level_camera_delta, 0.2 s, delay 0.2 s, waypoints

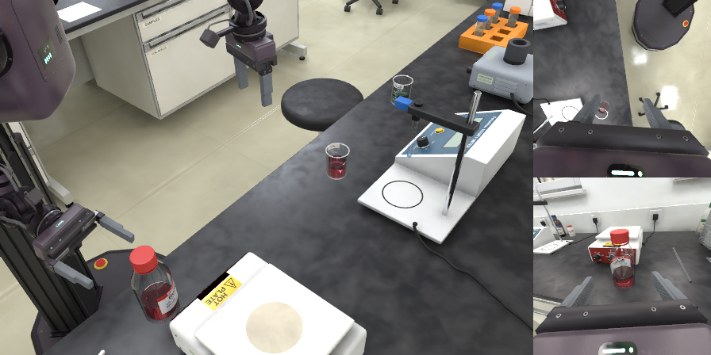R -334 664 544, 86 26 -43, -45 0 -89, 105. L -57 503 834, 0 100 0, -57 0 82, 77. Camera 766, -4 66 75, 100 6 0

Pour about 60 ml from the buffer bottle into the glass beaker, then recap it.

R499500501500499500500 L500501500500498501500
